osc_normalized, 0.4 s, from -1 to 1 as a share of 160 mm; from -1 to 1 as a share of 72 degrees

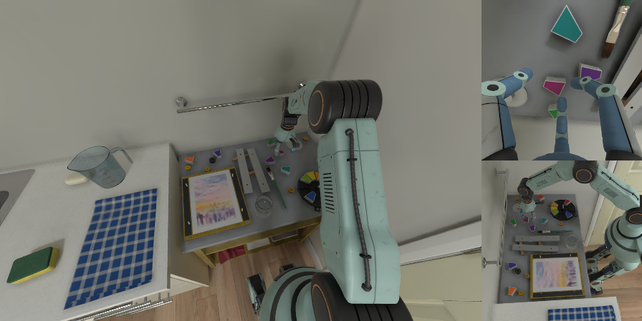R 561 -153 70, 0 0 -100, 37 93 0, 55, tips 0 -58 147, 21 12 147, -21 13 146. Base. Camera 47 191 700, 61 -16 -78, -25 -97 0

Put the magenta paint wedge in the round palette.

[0.167, 0.063, -0.074, -0.004, -0.001, 0.083, 0.22, 0.000, 0.000, 0.000, 0.000, 0.000, 0.000, 0.000, 0.000, 0.000, 0.000, 0.000, 0.000]
